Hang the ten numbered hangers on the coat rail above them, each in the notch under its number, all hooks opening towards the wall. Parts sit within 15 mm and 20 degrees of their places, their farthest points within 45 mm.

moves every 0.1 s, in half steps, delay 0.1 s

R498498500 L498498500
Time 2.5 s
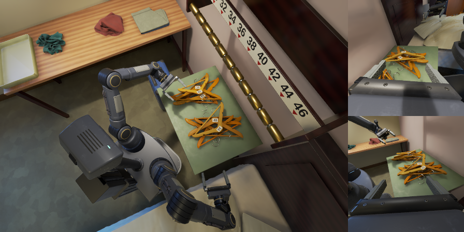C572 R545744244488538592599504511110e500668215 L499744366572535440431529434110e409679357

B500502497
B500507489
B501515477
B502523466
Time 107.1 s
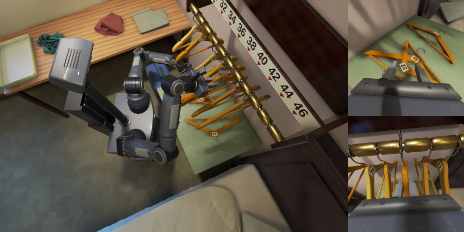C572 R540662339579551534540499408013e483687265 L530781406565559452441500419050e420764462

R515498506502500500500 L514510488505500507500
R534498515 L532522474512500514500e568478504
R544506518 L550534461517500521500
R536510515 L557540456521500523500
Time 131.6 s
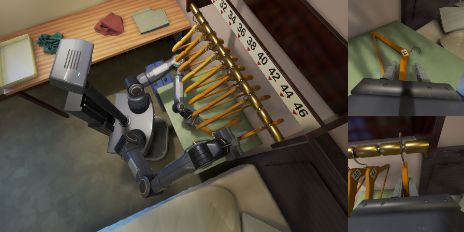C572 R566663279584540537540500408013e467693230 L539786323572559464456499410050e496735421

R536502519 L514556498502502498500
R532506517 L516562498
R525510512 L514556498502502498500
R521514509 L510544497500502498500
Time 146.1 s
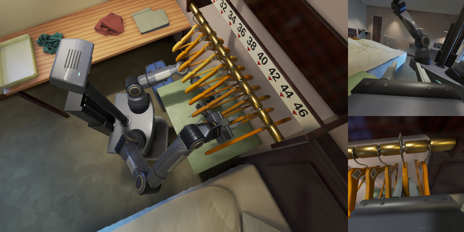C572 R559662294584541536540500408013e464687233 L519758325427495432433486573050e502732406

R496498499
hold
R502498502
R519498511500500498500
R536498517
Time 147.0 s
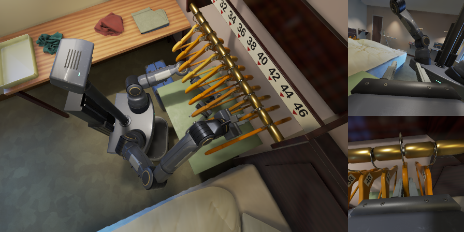C572 R568664298584541536540500408013e470688238 L519758325427495432433486573050e502732406

R513522508
R507520505e514516498
R502518502
R500518502
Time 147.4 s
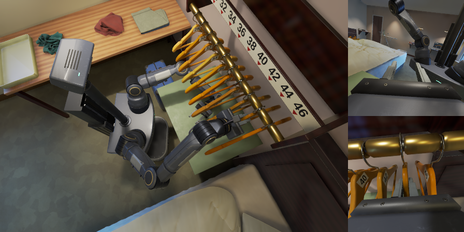C572 R571669299584541536540500408013e473691238 L519758325427495432433486573050e502732406

hold
hold
R498498502500500500500
hold
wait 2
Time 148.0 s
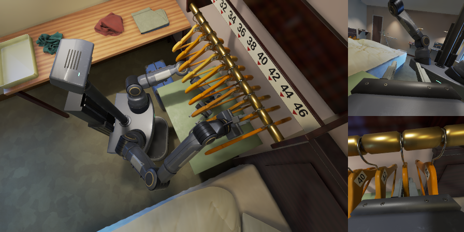C572 R571670299584540536539500408013e473692237 L519758325427495432433486573050e502732406

hold
R498498500500500500530
hold
hold
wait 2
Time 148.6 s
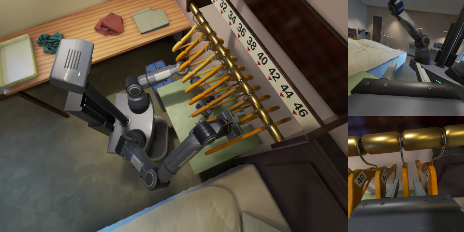C572 R572670299584540536539500408043e473692237 L519758325427495432433486573050e502732406

hold
R496498501
hold
hold
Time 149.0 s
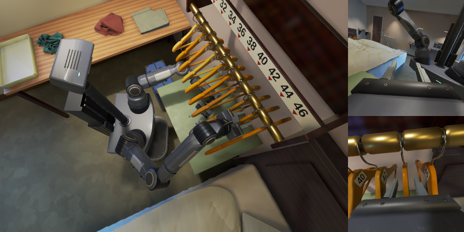C572 R571670299584540536539500408043e473692237 L519758325427495432433486573050e502732406

hold
R488498496
R469498487
R445494478
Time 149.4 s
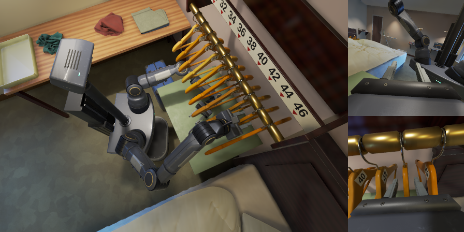C572 R570670299584540536539500408043e472692237 L519758325427495432433486573050e502732406

R422488466
R409484460
R399482457498500502500
R401484459e434500454
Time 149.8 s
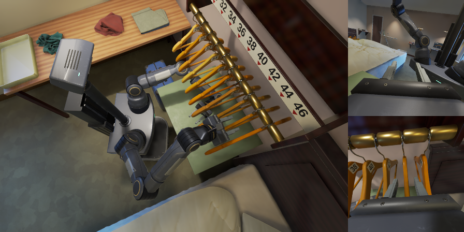C572 R555668292584540536539500408043e461690228 L519758325427495432433486573050e502732406

R406484462
R420486466
R439488475
R460492484
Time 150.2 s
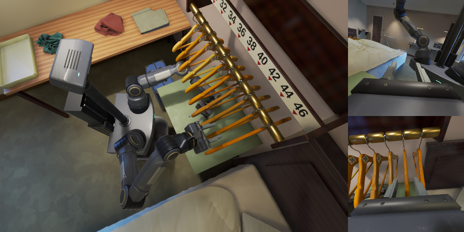C572 R537665284584540536539500408043e448690219 L519758325427495432433486573050e502732406

hold
hold
R498498502
hold
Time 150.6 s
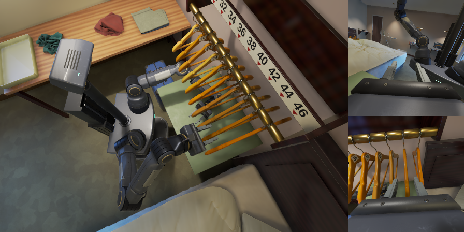C572 R534664283584541536539500408043e445691217 L519758325427495432433486573050e502732406

hold
hold
hold
hold
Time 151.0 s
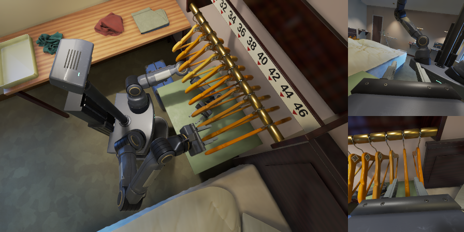C572 R534664283584541536539500408043e445691217 L519758325427495432433486573050e502732406

hold
hold
hold
hold
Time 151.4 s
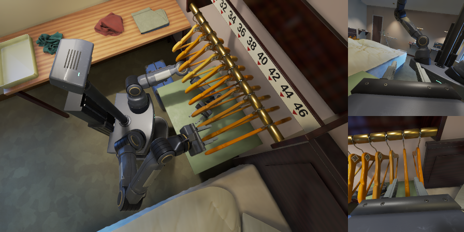C572 R534664283584541536539500408043e445691217 L519758325427495432433486573050e502732406

done
